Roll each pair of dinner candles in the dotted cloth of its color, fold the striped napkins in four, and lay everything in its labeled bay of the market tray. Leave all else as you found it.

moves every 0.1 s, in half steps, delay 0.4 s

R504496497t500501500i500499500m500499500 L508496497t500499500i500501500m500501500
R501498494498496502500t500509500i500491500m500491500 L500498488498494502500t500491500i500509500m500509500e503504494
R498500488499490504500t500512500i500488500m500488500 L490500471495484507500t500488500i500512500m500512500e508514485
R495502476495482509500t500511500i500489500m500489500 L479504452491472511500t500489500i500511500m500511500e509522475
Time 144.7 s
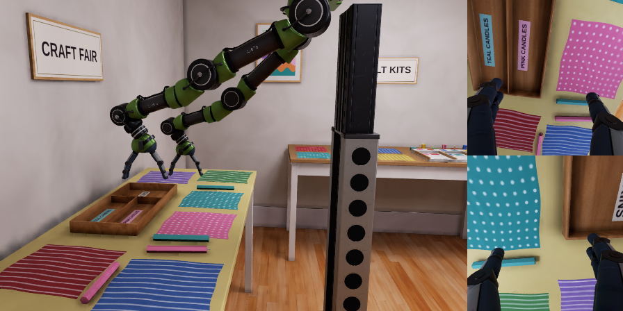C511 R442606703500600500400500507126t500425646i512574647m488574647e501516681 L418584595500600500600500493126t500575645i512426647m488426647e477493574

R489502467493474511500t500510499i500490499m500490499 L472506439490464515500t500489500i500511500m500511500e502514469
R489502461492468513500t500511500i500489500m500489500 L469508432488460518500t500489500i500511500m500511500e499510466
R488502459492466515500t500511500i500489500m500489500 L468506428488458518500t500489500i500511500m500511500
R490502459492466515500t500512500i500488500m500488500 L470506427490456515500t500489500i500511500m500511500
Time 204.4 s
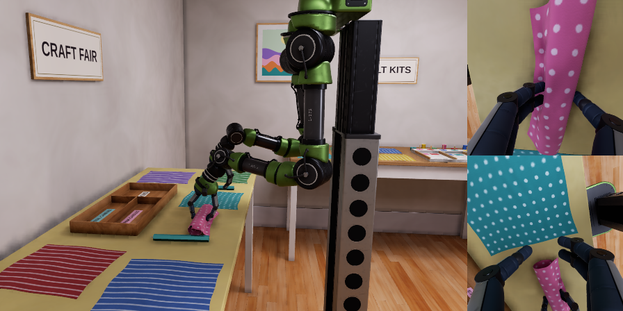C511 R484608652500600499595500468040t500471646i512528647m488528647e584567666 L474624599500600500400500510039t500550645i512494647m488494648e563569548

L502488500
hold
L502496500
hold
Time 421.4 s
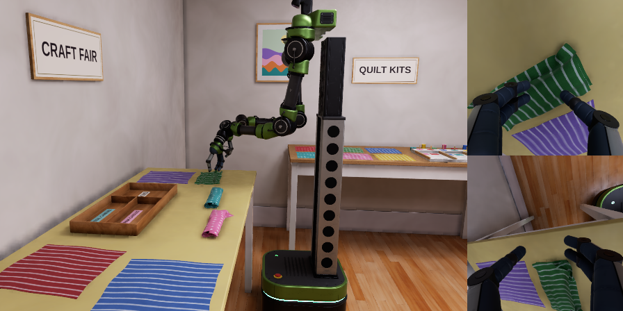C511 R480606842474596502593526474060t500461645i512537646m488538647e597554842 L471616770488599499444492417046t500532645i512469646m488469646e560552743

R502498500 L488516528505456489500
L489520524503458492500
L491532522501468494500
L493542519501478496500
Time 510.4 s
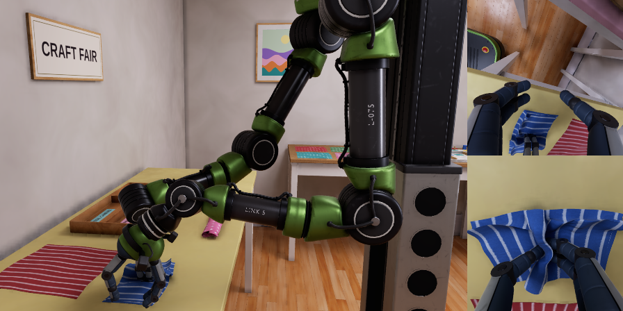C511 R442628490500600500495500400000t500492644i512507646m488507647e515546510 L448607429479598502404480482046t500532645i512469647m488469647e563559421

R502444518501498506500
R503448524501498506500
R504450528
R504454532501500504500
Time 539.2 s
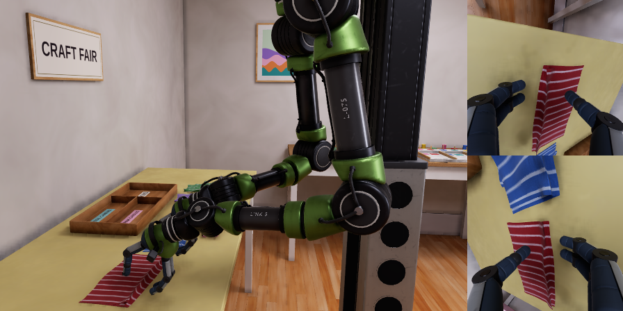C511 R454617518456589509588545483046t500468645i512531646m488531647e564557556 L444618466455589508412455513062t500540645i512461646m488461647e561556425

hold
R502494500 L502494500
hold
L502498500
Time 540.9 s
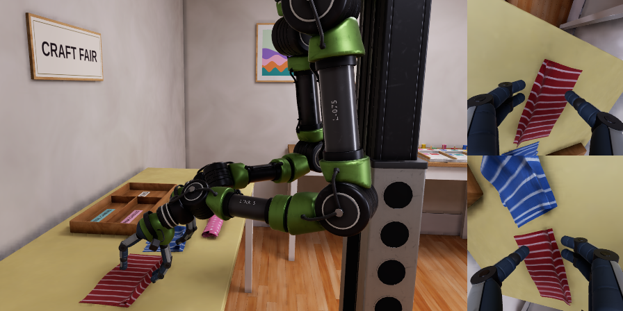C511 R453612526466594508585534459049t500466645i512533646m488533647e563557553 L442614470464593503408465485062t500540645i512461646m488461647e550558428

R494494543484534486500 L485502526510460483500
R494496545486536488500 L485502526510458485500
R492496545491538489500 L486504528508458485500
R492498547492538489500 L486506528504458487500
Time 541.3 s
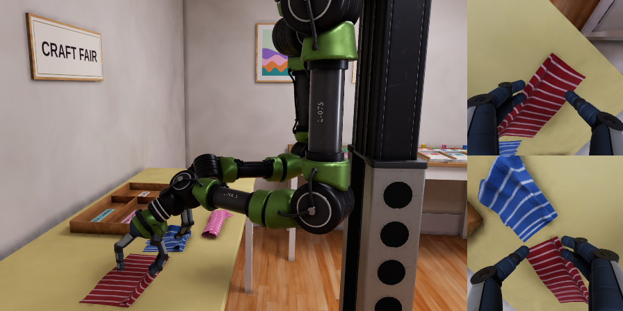C511 R452611533475597505576523439049t500466645i512533646m488533647e559558549 L439614475473596501411476460062t500540645i512461646m488461647e540559434

R492498549495538491500 L486506530504458487500
R493500551497540490500 L486508532503456490500
R495500551497540492500 L486510534503456490500
R493500551497540492500 L486512534503456490500
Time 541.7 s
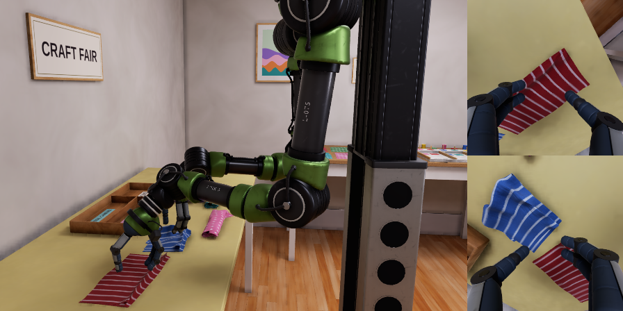C511 R451611540482598502564513424049t500466645i512533646m488533647e556559547 L437615479481598501421485441062t500540645i512461646m488461647e532559440

R495502551497540492500 L486512532505458489500
R493502551499540492500 L486512530505458491500
R493504551499540492500 L488512530503456492500
R493502551497538492500 L490516528503456490500
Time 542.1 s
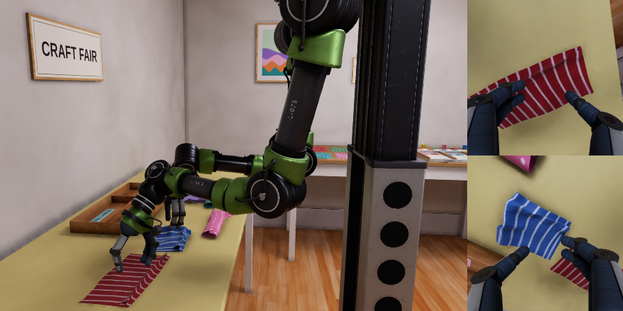C511 R449611549488599502545507411049t500466645i512533646m488533647e549559545 L434617484488599499438492422062t500540645i512461646m488461647e522556448

R493502551497538492500 L489520526503458490500
R494502547497536492500 L491532521503468492500
R495502541497532492500 L492540519501478496500
R496502531497524494500 L496540515502488498500
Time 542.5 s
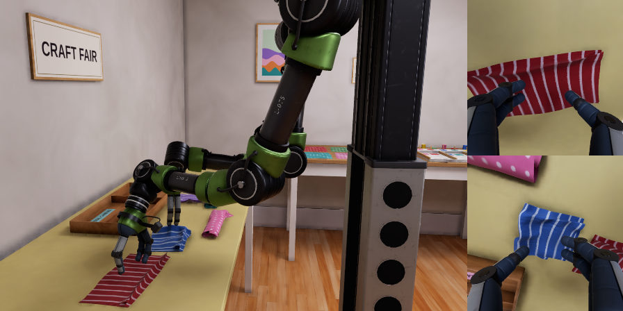C511 R448612560494600502520503402049t500466645i512533646m488533647e540559545 L431620491495600499463497407062t500540645i512461646m488461647e508551458

R499500520499516496500 L499532508
hold
L502508500
hold
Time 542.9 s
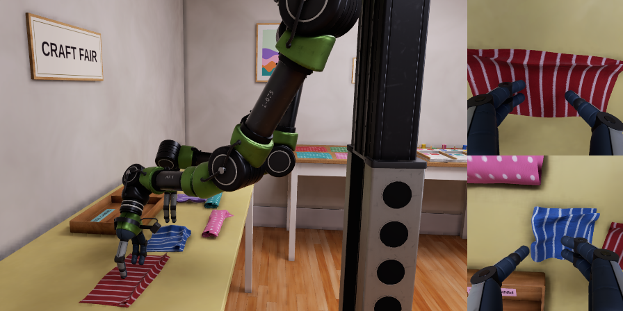C511 R446612568499600500499500400049t500466645i512533646m488533647e533558546 L430626495500600500481500402062t500540645i512461646m488461647e500545464

hold
hold
Lt500496500i500504500m500504500
Lt500495500i500505500m500505500
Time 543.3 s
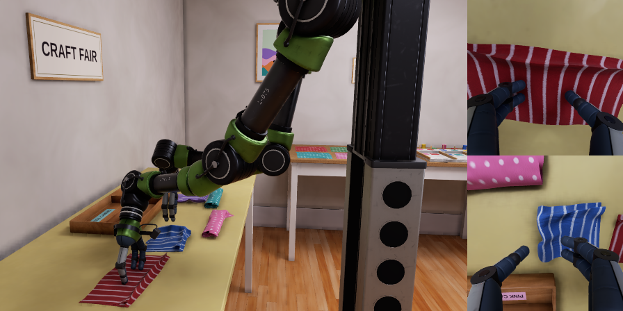C511 R446612570500600500494500400049t500466645i512533646m488533647e531558546 L429629496500600500482500402062t500540645i512461646m488461646e499544465

hold
Lt500495500i500505500m500505500
Lt500495500i500505500m500505500
Lt500495500m500505500
Lt500495500i500505500m500505500
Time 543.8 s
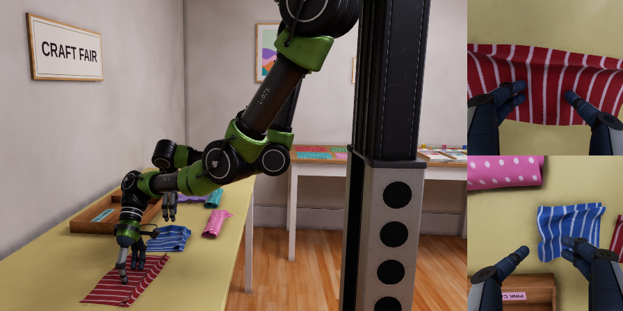C511 R446613570500600500494500400049t500466645i512533646m488533647e531558546 L429629496500600500482500402058t500538645i512463646m488463646e499544465

Lt500495500i500505500m500505500
Lt500495500m500505500
Lt500495500i500504500m500505500
L504502497t500495500i500504500m500505500
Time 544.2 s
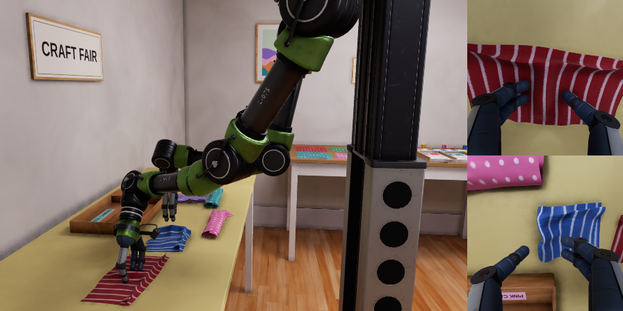C511 R446612570500600500494500400049t500466645i512533646m488533647e531558546 L429629496500600500482500402049t500534645i512468646m488467646e499544465

Lt500495500i500504500m500505500
Lt500495500i500504500m500505500
Lt500495500i500504500m500505500
Lt500495500i500504500m500505500
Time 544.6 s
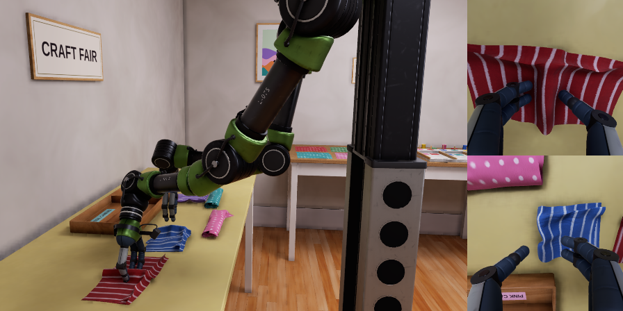C511 R446612570500600500494500400049t500466645i512533646m488533647e531558546 L429629496500600500482500402040t500529646i512473646m488472646e499544465

Lt500495500i500504500m500505500
Lt500495500i500504500m500505500
Lt500495500i500504500m500505500
Lt500495500i500504500m500505500
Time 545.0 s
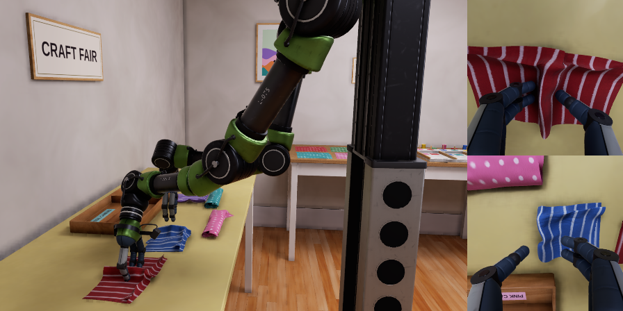C511 R446612570500600500494500400049t500466645i512533646m488533647e531558546 L429629496500600500482500402030t500524645i512477646m488477646e499544465

Lt500495500i500504500m500505500
Lt500495500i500504500m500505500
Lt500495500i500504500m500505500
Lt500496500i500504500m500505500
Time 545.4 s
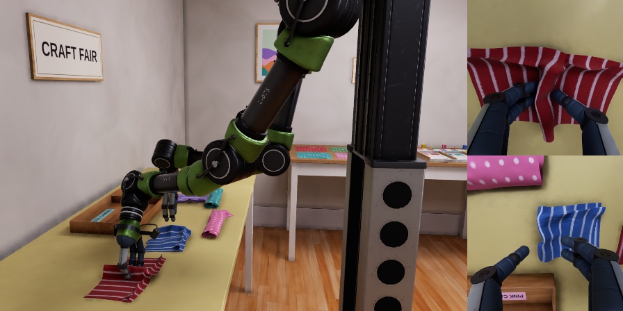C511 R446612570500600500494500400049t500466645i512533646m488533647e531558546 L429629496500600500482500402018t500518645i512482646m488483647e499544465

Lt500496500i500504500m500505500
Lt500496500i500504500m500505500
Lt500495500i500504500m500505500
Lt500495500i500504500m500506500
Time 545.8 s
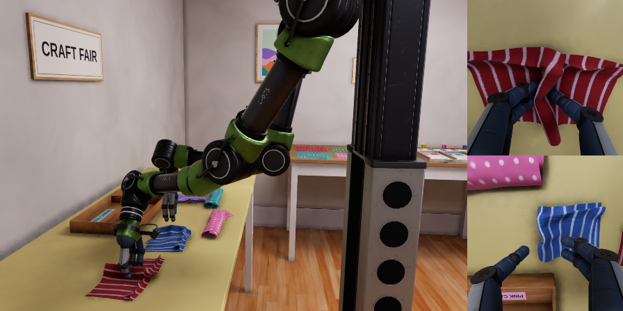C511 R446612570500600500494500400049t500466645i512533646m488533647e531558546 L429629496500600500482500402009t500513645i512486646m488488647e499544465

Lt500499500i500505500m500506500
Li500506500m500507499
Li500506500m500502499
Li500507499
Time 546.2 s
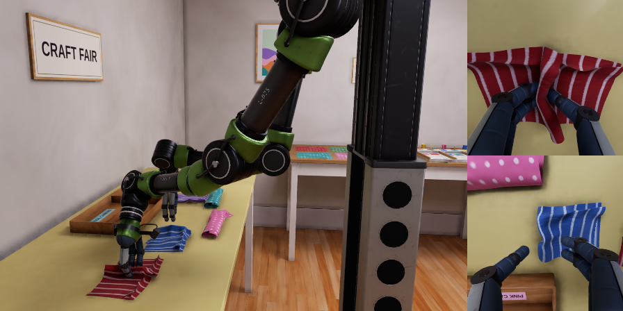C511 R446612570500600500494500400049t500466645i512533646m488533647e531558546 L429628496500600500482500402001t500510646i512490647m488492648e499544465

Lt500497499i500505499m500504499
Lt500491497i500506497m500509497
Lt500486493i500510494m500513494
Lt500481491i500514493m500516493
Lm500516492
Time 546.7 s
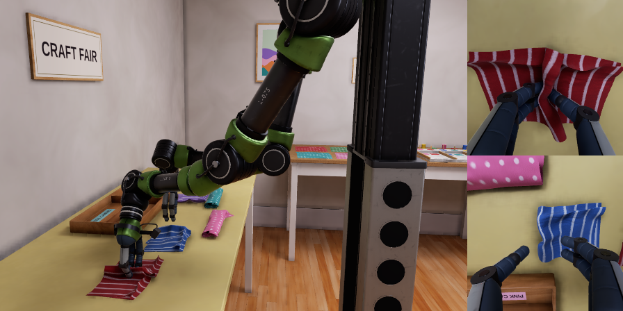C511 R446612570500600500494500400049t500466645i512533646m488533647e531558546 L429628496500600500482500402000t500511646i512494648m488493648e499544465

hold
hold
Lm500515493
Rt500501500i500499500m500499500
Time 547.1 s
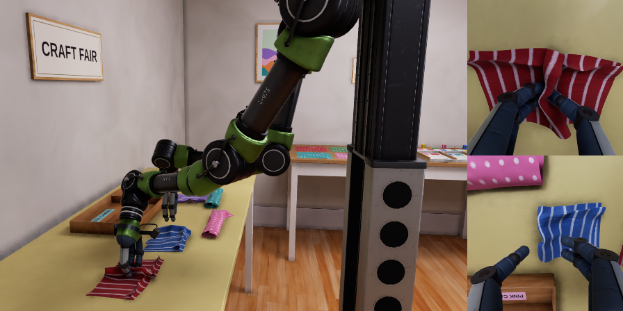C511 R446612570500600500494500400049t500466645i512533646m488533647e531558546 L429628496500600500482500402000t500510646i512494647m488494647e499544465

R502504500t500502500m500498500
R504510499t500507499i500495499m500495499
R504518499t500502500i500499500m500498500
R506526499t500507499i500494500m500494499
R504532499t500499500i500501500m500500501
R504536499i500499500
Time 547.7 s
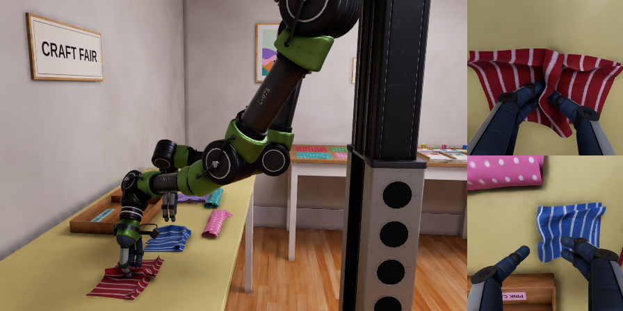C511 R446613570500600500494500400046t500469645i512532646m488531647e531558546 L429628496500600500482500402000t500510646i512495647m488495647e499544465

R506536499m500502500
R506536499
R506534499
R506532499
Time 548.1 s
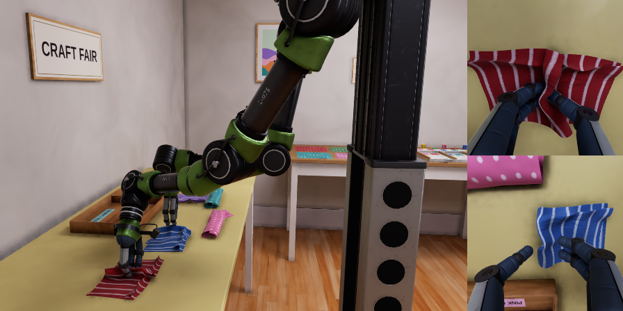C511 R447618570500600500494500400039t500472645i512529646m488528647e532558546 L429628496499600500482500402000t500510646i512495647m488495647e499544465

R504524497
R504516497
R502508498
hold
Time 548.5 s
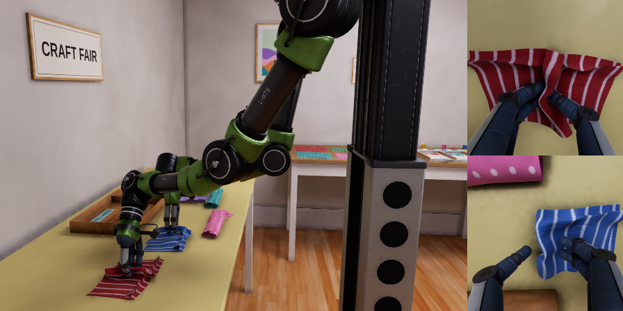C511 R447624570500600500494500400042t500470645i512529646m488529646e532558546 L429628496499600500482500402000t500510646i512495647m488495647e499544465

hold
hold
hold
Rt500504500i500496500m500496500
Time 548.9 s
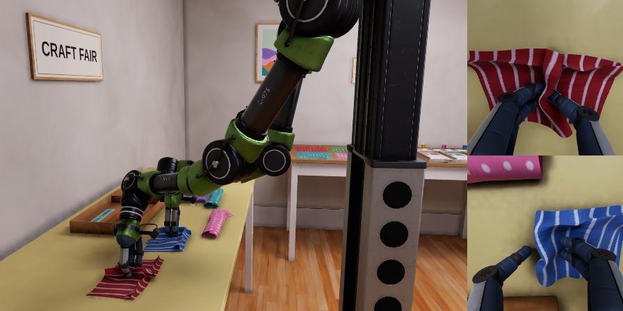C511 R448627570500600500494500400042t500470645i512529646m488529646e532558546 L429628496499600500482500402000t500510646i512495647m488495647e499544465

hold
Ri500496500m500496500
Rt500504500i500496500m500496500
Ri500496500m500496500
Rt500504500i500496500m500496500
Rt500504500i500496500m500496500
Ri500496500m500496500
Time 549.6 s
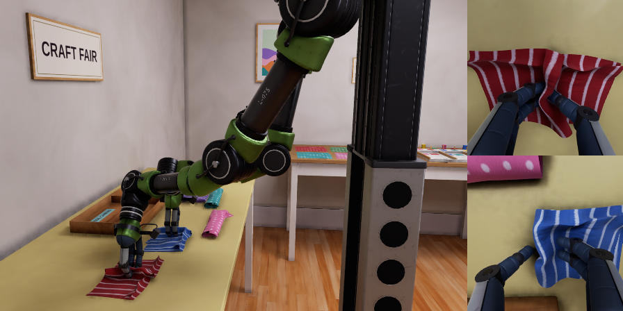C511 R448627570500600500494500400035t500473645i512526646m488526646e532558546 L429628496499600500482500402000t500510646i512495647m488495647e499544465

Rt500504500i500496500m500496500
Ri500496500m500496500
Rt500504500i500496500m500496500
Ri500496500m500496500
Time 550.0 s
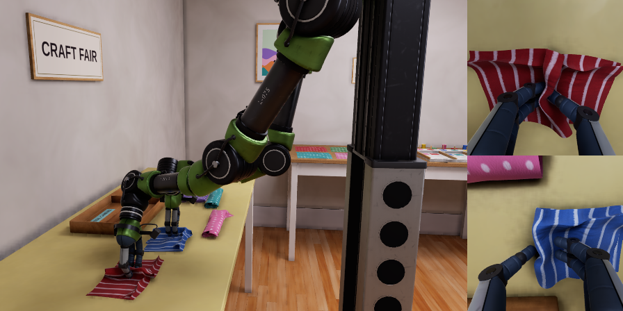C511 R448627570500600500494500400027t500478645i512521646m488522646e532558546 L429628496500600500482500402000t500510646i512495647m488495647e499544465

Rt500504500i500496500m500496500
Ri500496500m500496500
Rt500504500i500496500m500496500
Ri500496500m500496500
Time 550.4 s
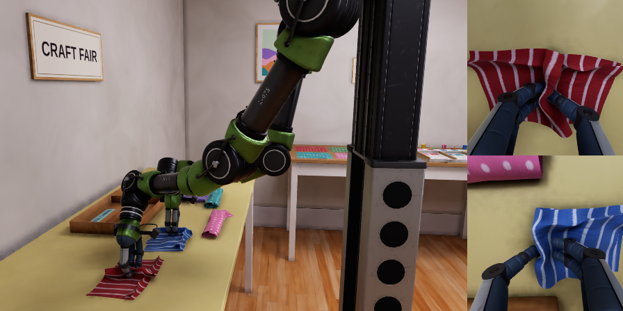C511 R448627570500600500494500400017t500482645i512517646m488517646e532558546 L429628496500600500482500402000t500510646i512495647m488495647e499544465

Rt500504500i500496500m500496500
Ri500496500m500496500
Rt500504500i500496500m500495500
Rt500504500i500495500m500495500
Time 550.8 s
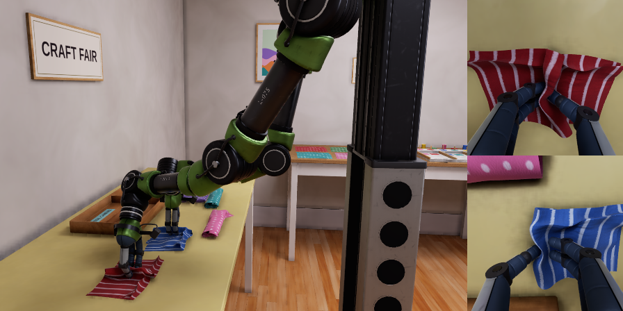C511 R448627570500600500494500400010t500486645i512513646m488513646e532558546 L429628496500600500482500402000t500510646i512495647m488495647e499544465

Ri500495500m500495500
Rt500504500i500495500m500495500
Rt500505500i500494499m500494499
Rt500501500i500493499m500494499
